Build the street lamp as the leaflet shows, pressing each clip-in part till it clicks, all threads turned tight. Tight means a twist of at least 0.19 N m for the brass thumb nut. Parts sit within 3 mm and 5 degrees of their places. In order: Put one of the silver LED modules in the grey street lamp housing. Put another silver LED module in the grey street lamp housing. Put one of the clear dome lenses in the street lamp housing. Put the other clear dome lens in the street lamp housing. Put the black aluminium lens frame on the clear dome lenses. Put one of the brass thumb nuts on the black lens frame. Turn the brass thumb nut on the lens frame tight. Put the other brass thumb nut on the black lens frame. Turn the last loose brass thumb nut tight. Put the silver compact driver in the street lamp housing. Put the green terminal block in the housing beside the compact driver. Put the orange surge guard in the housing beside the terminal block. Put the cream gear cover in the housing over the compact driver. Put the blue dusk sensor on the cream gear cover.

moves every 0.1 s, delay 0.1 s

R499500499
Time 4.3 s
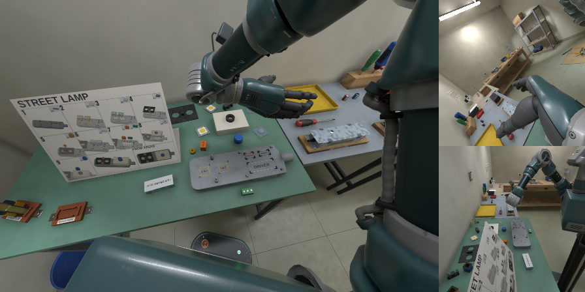C555 R545556332579523557559496420096t515488623i521606624m504606625r487607622l472604602e533494286

Rm500498500
Ri498500500m500481499r500489501l500498501
Ri496500500m500456485r500458494l502476507
Ri495500500m502444462r502436467l506446496
Rm502458456r503448447l507438468
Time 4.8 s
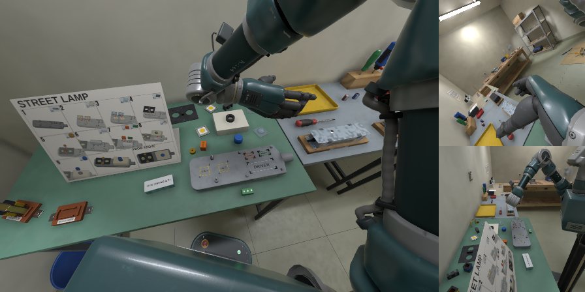C555 R545556332579523557559496420087t515488623i518605624m504573618r487578620l473590608e533494286

Ri498500500m502481468r502475456l504462454
Rl502488462
Rm500499494l500500484
Rm500500495r500501495l501500495
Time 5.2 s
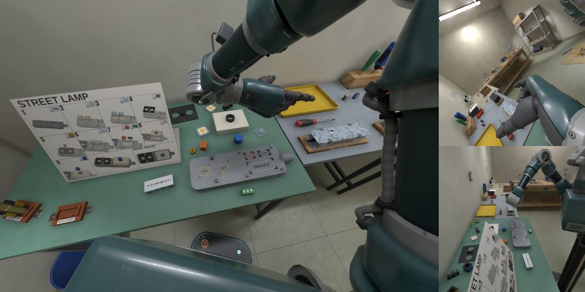C555 R545556332579523557559496420072t515488623i516605624m506543579r490539571l478539563e533494286

R499497499
R499490499e500491500
R499481499l500500499e500483501
R499474498e501476500
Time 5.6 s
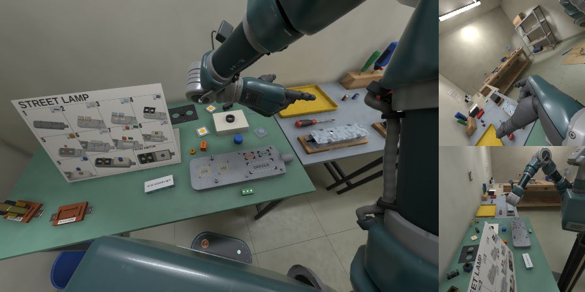C555 R545555332579523557559496420072t515488623i516605624m506543574r490540567l479539560e533494285

R499472499e501476499
R500474499e501477499
R500477499e500479500
R499480499e500480501
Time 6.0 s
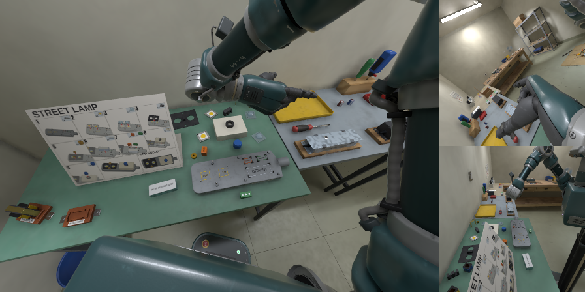C555 R545554332579523557559496420072t515488623i516605624m506543574r490540566l479539560e534494285

R499480499e499480502
R499485499e499482505
hold
hold
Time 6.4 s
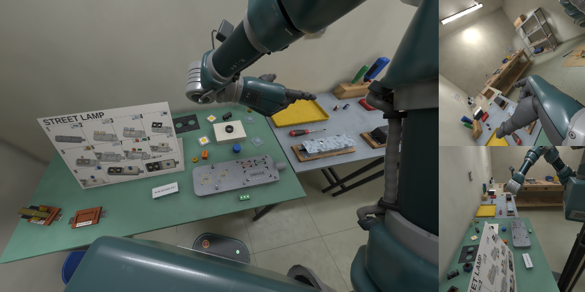C555 R545556332579523557559496420072t515488623i516605624m506543574r490540566l479539560e534494285

R499500499
hold
hold
hold
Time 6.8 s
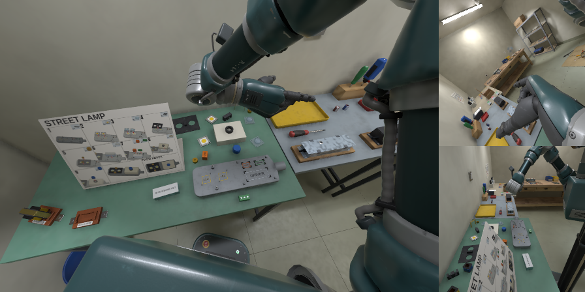C555 R545556332579523557559496420072t515488623i516605624m506543574r490540566l479539560e533494286

B500499504
R499499499 B500496514
B500492530
B500487545
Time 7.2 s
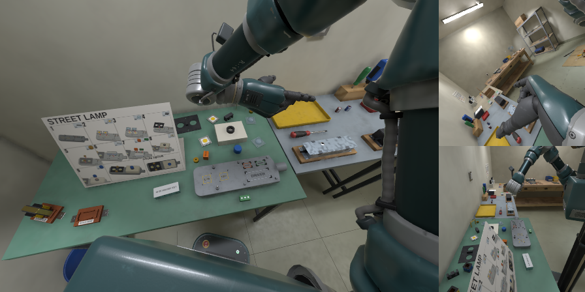C555 R545556332579523557559496420072t515488623i516605624m506543574r490540566l479539560e534494286

B500483558
B500480568
B500479575
B500478579
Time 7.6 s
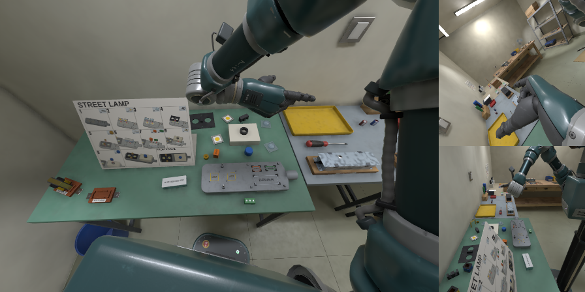C555 R545556332579523557559496420072t515488623i516605624m506543574r490540566l479539560e534494285

B500478580
B500478578
B500479573
B500482564
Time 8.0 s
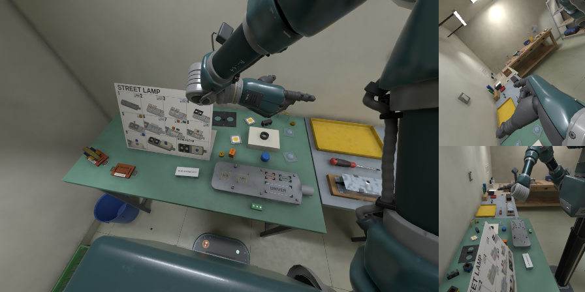C555 R545556332579523557559496420072t515488623i516605624m506543574r490540566l479539560e534494285

B500485554
B500489540
B500493525
B500497510
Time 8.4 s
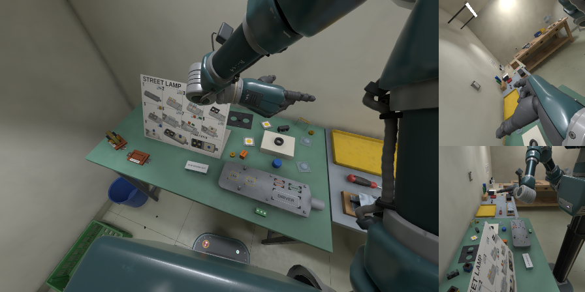C555 R545556332579523557559496420072t515488623i516605624m506543574r490540566l479539560e533494286

hold
hold
B500500500
R499501499500500501500
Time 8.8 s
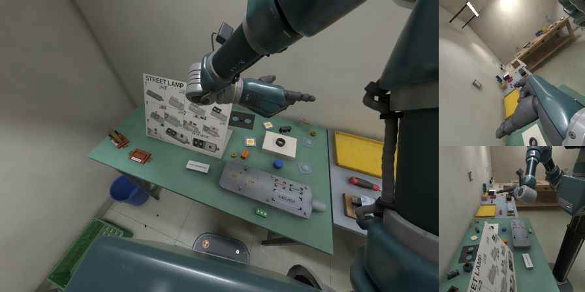C555 R545556332579523557559496420072t515488623i516605624m506543574r490540566l479539560e533494286

R500505499499500503500
R500512498497500505500e502502502
R500518497496500508500e503502502
R499524497495500512500e504502503
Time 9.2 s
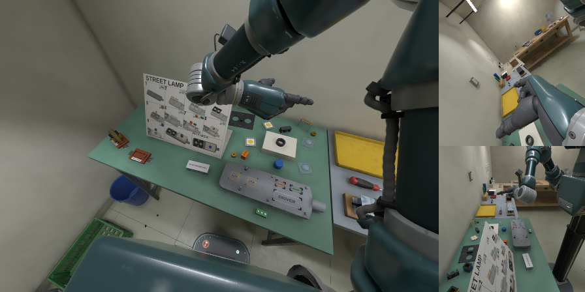C555 R545559332578528556559496420072t515488623i516605624m506543574r490540566l479539560e534494286

R497529496493500515500e507503503
R495535494492500518500e509504504
R492539492492501521500e510504504
R489543490492501524500e512504505
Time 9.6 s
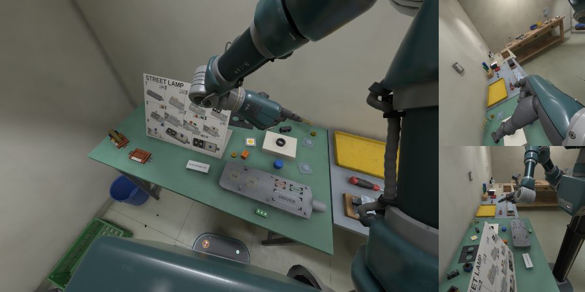C555 R544572330570549552559502420072t515488623i516605624m506543574r490540566l479539560e536495287

R484546488491501526500e513505505
R478548485491502529500e514506506
R471547484492503531500e515507505
R465545483494504533500e517507505
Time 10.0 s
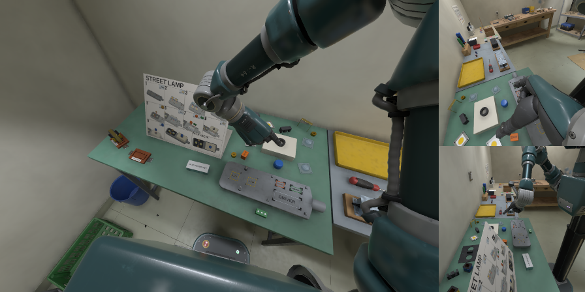C555 R536592325547577543554513417072t515488623i516605624m506543574r490540566l479539560e541497289

R459542483495505535500e518508505
R453536485496507537500e519508506
R448530488497509538500e520510506
R445523491500511538500e521511506
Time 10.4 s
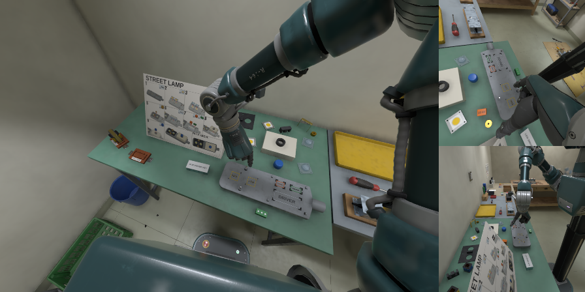C555 R518609319509593535536530412072t515488623i516605624m506543574r490540566l479539560e547500291

R443516497502514537500e521512505
R444508504504516537500e522512505
R448500511506519535500e523513504
R456494518508522533500e524513504
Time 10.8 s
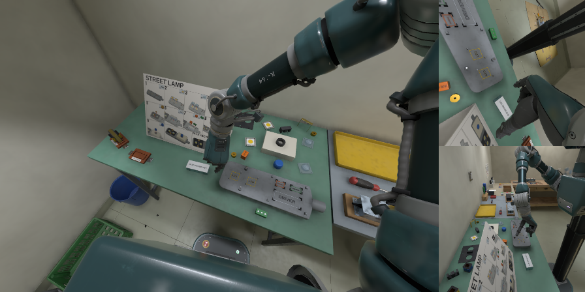C555 R494615319471586541499542409072t515488623i516605624m506543574r490540566l479539560e554504293

R464489525509525531500e524515503
R473486531509528528500e524516503
R482483533507533525500e526518503
R490480532502538525500e529520502
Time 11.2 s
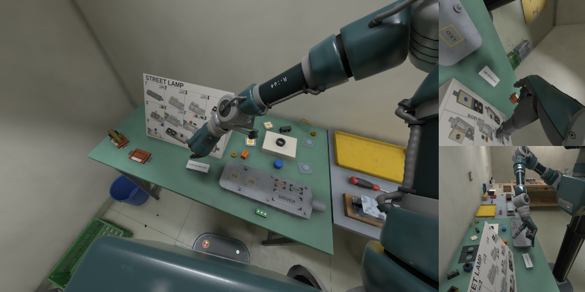C555 R480609330459566563450542424072t515488623i516605624m506543574r490540566l479539560e562508294

R497478527496544526500e532523501
R505478522488549528500e534526499
R514480517481551529500e536528497
R521482512478551530500
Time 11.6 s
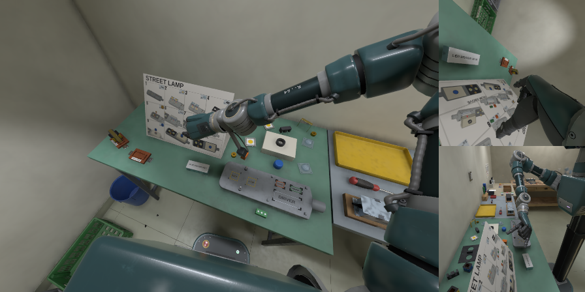C555 R481601341482562576406511469072t515488623i516605624m506543574r490540566l479539560e573516295

R527487507477550529500
R532493502477548526500
R536498498477546523500
R538501494478543520500e527524488
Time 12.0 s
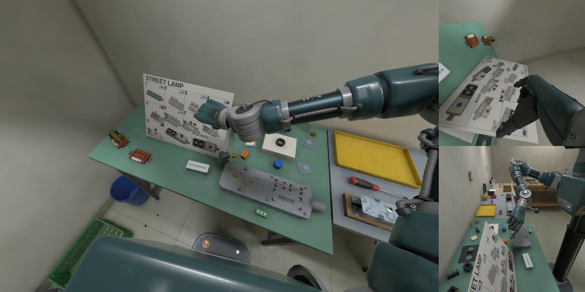C555 R493598343502582557411475539072t515488623i516605624m506543574r490540566l479539560e586527292

R538504490480540518500e526525487
R537506486482537515500e523522487
R535506483483534512500e519517487
R531506482485530509500e517516488
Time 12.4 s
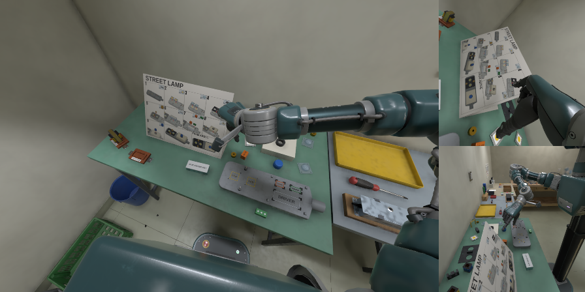C555 R509600338504595529452476585072t515488623i516605624m506543574r490540566l479539560e596536287

R528506481487527507500e514514489
R525506481488523505500e511511490
R522505483490520504500e511509490
R518504485492517503500e510508491
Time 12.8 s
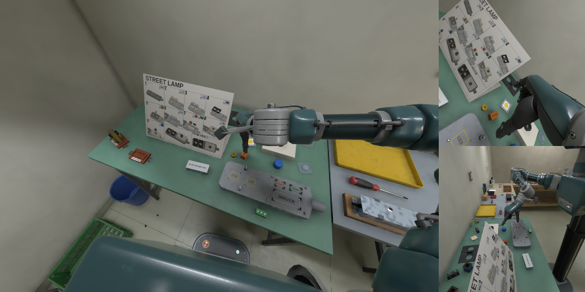C555 R521603330502599510488490599072t515488623i516605624m506543574r490540566l479539560e602542282

R514503487493513502500e506505493
R510502490495509501500e505503494
R505501493497506500500e503503497
hold
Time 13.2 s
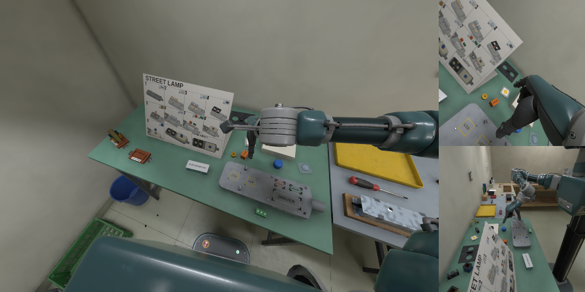C555 R526604325500600502505498600072t515488623i516605624m506543574r490540566l479539560e605544279

R499500498
hold
R499499499
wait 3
R498499499
R497499499
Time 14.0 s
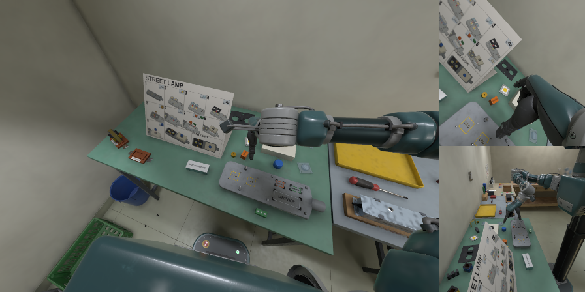C555 R527604325500600501507499600072t515488623i516605624m506543574r490540566l479539560e605544279

hold
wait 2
Rt500503501i500497501
Rt500509501i500492501
Rt500511501i500489501
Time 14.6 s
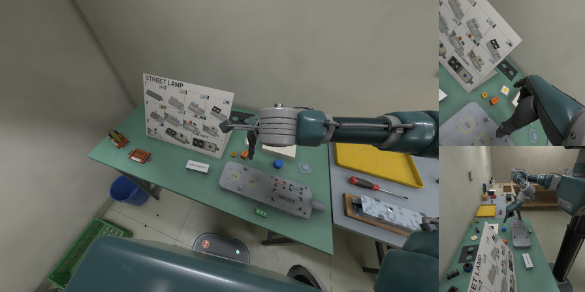C555 R526603325500600501507499600070t515489623i516604624m506543574r490540566l479539560e605544280

Rt500512501i500488500
Rt500510497i499487491
Rt500511491i500488487
Rt500509488i500495492
